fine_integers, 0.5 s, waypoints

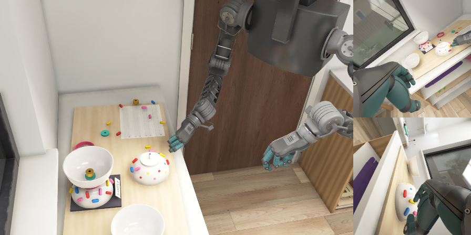R 487 -220 74, 48 -52 -70, 85 47 23, 20, tips 16 22 106, 17 72 108, 6 43 74, -10 40 66. L 518 242 313, 0 0 -100, -77 64 0, 40, tips 15 -19 125, 23 -74 125, 6 -74 125, -10 -40 66. Base. Camera 1408 492 1183, -62 -46 -63, -62 78 4
48713,-21984,7357,12974,19741,-2410,2037,1639,2211,10622,1662,7163,10794,632,4333,7403,-996,4025,6568,51800,24158,31308,-13262,28475,-6,4010,1469,-1918,12462,2327,-7406,12542,606,-7449,12482,-1019,-4026,6618,0,0,0

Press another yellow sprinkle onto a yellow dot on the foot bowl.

48155,-28427,7573,20440,17981,-1287,2010,1665,2235,10613,1649,7166,10787,633,4335,7414,-994,4025,6579,51800,24170,31345,-13261,28472,-1,3981,1468,-1948,12393,2325,-7426,12545,603,-7468,12487,-1032,-4030,6572,-2,8,-1
